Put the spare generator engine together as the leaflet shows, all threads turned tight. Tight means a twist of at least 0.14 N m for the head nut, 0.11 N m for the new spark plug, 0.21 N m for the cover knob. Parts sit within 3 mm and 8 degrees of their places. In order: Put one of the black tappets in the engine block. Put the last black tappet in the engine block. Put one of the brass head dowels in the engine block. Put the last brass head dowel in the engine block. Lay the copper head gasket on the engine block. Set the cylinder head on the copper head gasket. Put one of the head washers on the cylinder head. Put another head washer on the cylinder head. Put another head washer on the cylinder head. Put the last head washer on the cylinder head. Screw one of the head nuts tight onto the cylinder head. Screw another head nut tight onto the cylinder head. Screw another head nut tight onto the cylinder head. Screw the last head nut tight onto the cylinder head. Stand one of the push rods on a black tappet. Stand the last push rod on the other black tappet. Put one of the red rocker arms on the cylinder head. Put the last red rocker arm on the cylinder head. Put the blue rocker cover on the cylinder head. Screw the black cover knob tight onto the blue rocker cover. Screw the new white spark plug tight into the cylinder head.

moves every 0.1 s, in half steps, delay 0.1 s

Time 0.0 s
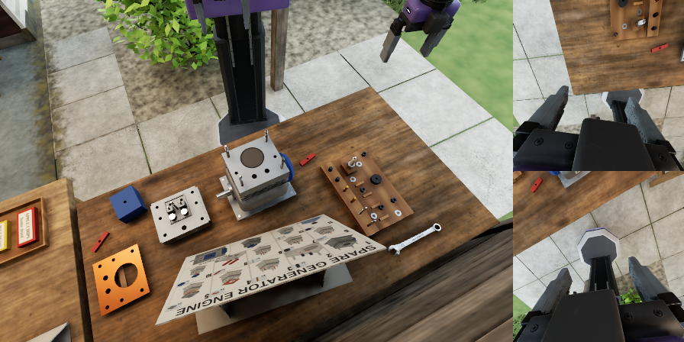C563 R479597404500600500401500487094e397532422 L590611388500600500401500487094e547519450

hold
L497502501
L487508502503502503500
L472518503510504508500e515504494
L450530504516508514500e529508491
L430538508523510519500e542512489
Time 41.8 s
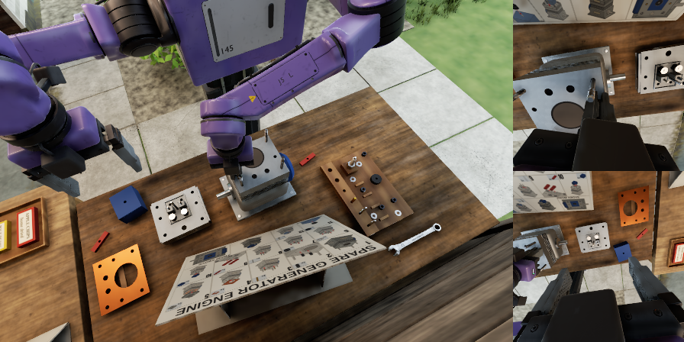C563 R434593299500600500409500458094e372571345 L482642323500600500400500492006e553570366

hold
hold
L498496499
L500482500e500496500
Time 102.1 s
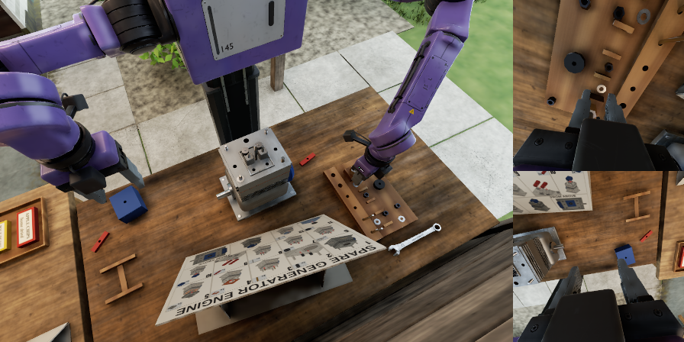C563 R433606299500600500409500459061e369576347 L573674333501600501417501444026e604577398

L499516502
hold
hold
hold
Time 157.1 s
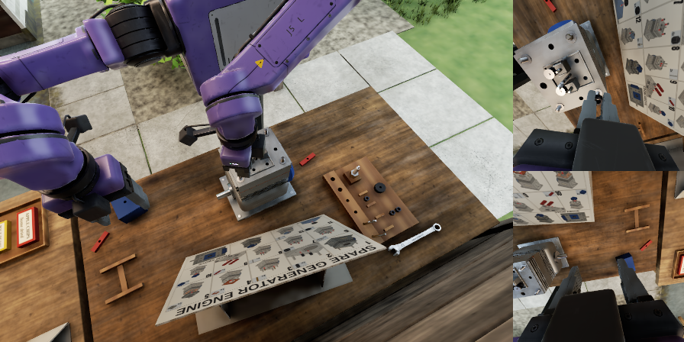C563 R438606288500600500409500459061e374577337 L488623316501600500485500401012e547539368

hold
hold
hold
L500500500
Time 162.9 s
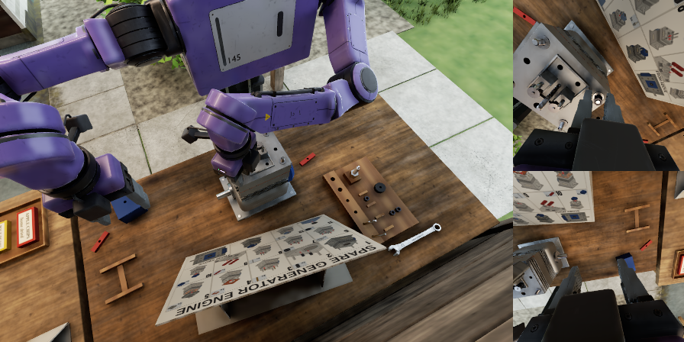C563 R438606288500600500409500459061e374577337 L486632316501600500454500411022e552608359

L500500500499492502500
L499498502500452500500
L499498502500408500500
L500498500500374500500
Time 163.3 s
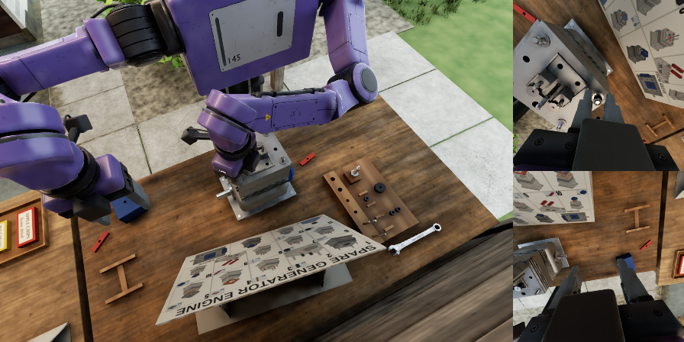C563 R438606288500600500409500459061e374577337 L486632316500600500460500408022e552607359

L503498499499360502500
L502498501499358502500e525446489
L502498501500358500500
L499498502500358500500e516454495
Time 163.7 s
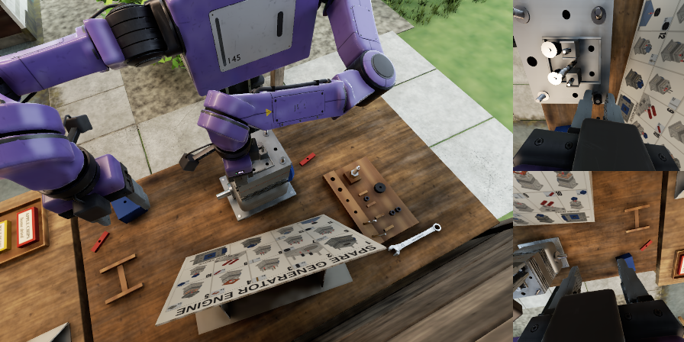C563 R438606288500600500409500459061e374577337 L486632316500600500535500406022e557598357

L500498500500356500500
L500498500500356500500e510450495
L501498498500356500500
L500500500500358500500e507450498
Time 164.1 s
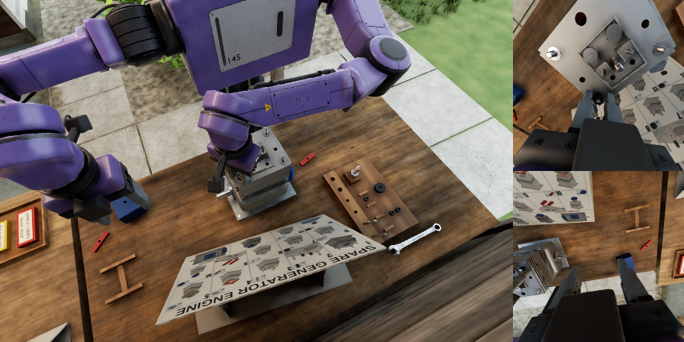C563 R438606288500600500409500459061e374577337 L486632316500600500593500463022e559589356

L500498500499358502500e508450501
L500500500500358500500e502454501
L500498500500356500500
L500500500500356500500e499448504
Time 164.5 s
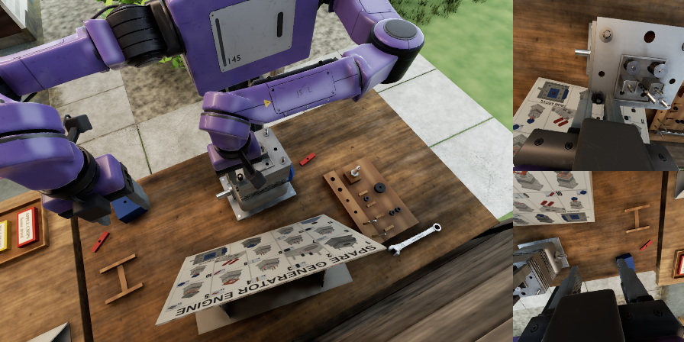C563 R438606288500600500409500459061e374576337 L486632316500600500590500544022e560580355

L500500500500356500500
L499500502500358500500e496450507
L502498501500358500500
L501498503500358500500e490446509
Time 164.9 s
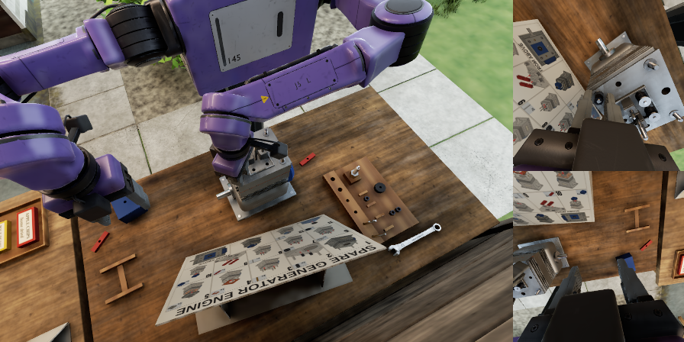C563 R438606288500600500409500459061e374577337 L486632316500600500527500596022e560571356

L502500501500356500500e489452509
L500500500500356500500e489460509
L500500500500356500500
L500500500500358500500e481454512
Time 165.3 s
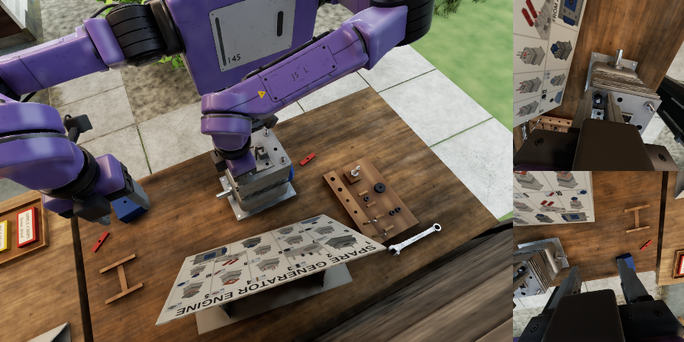C563 R438606288500600500409500459061e374576337 L486632316500600500447500585022e558562358

L500498500500358500500
L500500500500358500500e475452517
L500498500500356500500
L502500501500356500500e468450521
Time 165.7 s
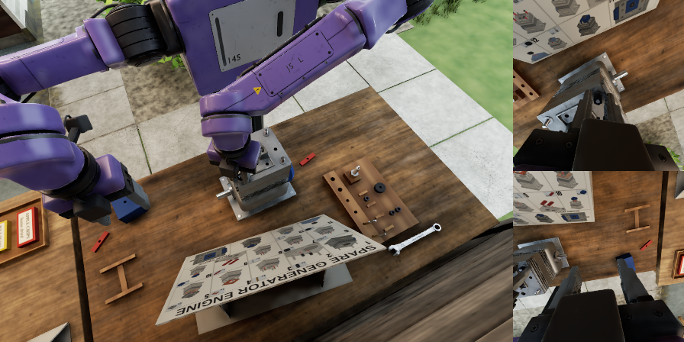C563 R438606288500600500409500459061e374576337 L486632316500600500401500517022e554554360

L500498500500356500500
L502500501498358499500e462454525
L500500500498366499500e465464522
L502500501500404500500
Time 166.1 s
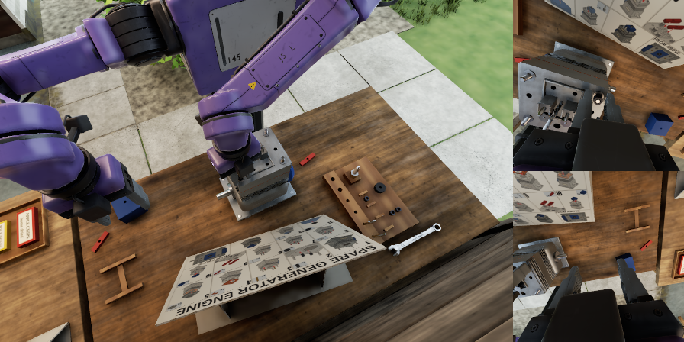C563 R438606288500600500409500459061e374576337 L486632316500600500422500438022e547545364

L500500500499448502500
hold
hold
hold
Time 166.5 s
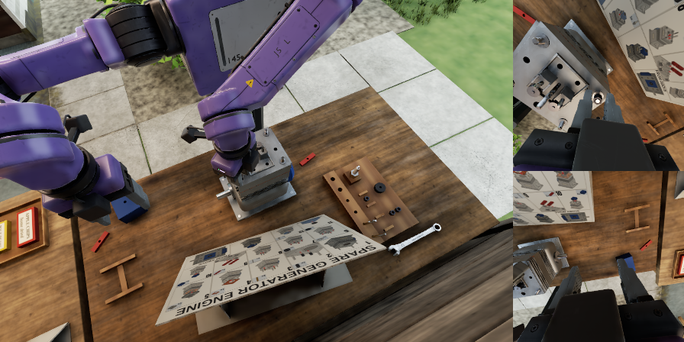C563 R438606288500600500409500459061e374577337 L486632316500600500454500411022e545542366

L502498501500500500478
hold
hold
hold
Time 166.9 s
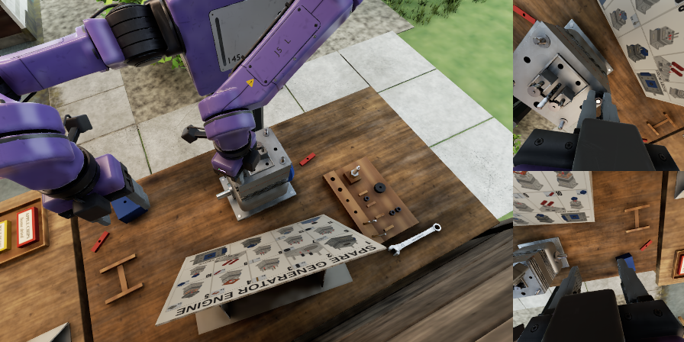C563 R438606288500600500409500459061e374577337 L486632316500600500455500411012e545542366

L500500500500508500500
L500500500500548500500e517518489
L500500500500592500500
L500500500500626500500e540544476
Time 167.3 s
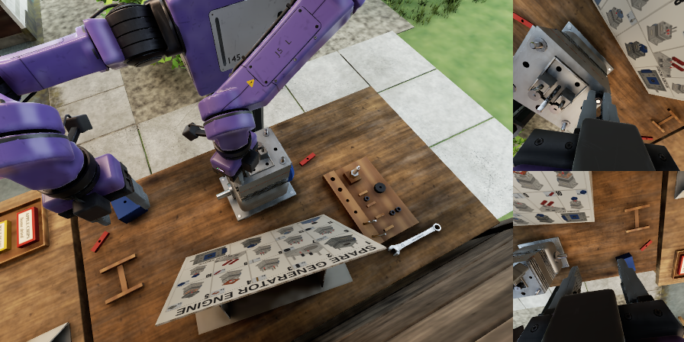C563 R438606288500600500409500459061e374577337 L486632316500600500443500418012e545543366

L500500500500638500500
L500500500500642500500e540554476
L500500500500644500500
L500500500500644500500e532556479
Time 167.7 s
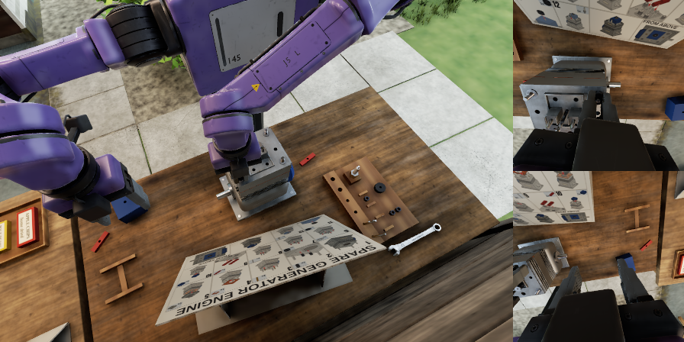C563 R438606288500600500409500459061e374577337 L486632316500600500401500484012e552550362

L500500500500642500500e528560480
L500500500500642500500
L500500500500642500500e520556486
L500500500500644500500e518554489
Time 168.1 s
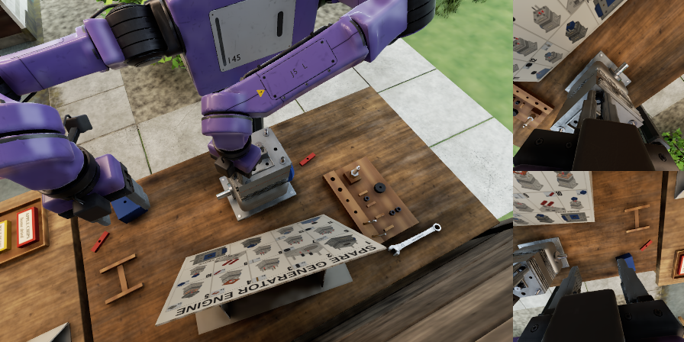C563 R438606288500600500409500459061e374577337 L486632316500600500422500562012e557560358

L500500500500644500500e513560487
L500500500500644500500
L500500500500642500500e509558492
L500500500500642500500
